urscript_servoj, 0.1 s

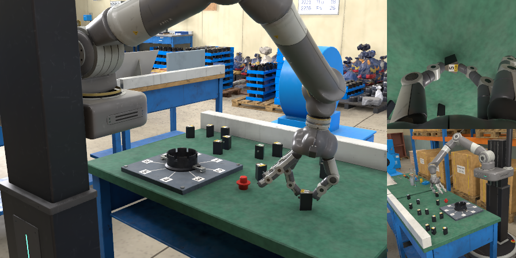R joints 83 60 43 98 -65 56 -140, 409 -417 55, -2 8 -100, -32 94 8, 27, tips 0 -26 175, 30 116 164, 0 24 177, -30 116 164. Torso joints 836. Base. Camera -590 -865 512, 74 62 -26, 64 -77 -1
servoj([1.4410, 1.0520, 0.7505, 1.7071, -1.1345, 0.9845, -2.4423])
rq_move(210)
set_thumb([0.000, -0.026, 0.175])
set_index([0.030, 0.116, 0.164])
set_middle([0.000, 0.024, 0.177])
set_ring([-0.030, 0.116, 0.164])
set_torso([0.836])
set_base([0.000, 0.000, 0.0000])

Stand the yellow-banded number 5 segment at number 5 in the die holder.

servoj([1.4422, 1.0463, 0.7532, 1.7109, -1.1320, 0.9867, -2.4427])
rq_move(235)
set_thumb([0.000, -0.016, 0.172])
set_index([0.030, 0.110, 0.168])
set_middle([0.000, 0.008, 0.172])
set_ring([-0.030, 0.111, 0.168])
set_base([0.000, 0.000, 0.0001])
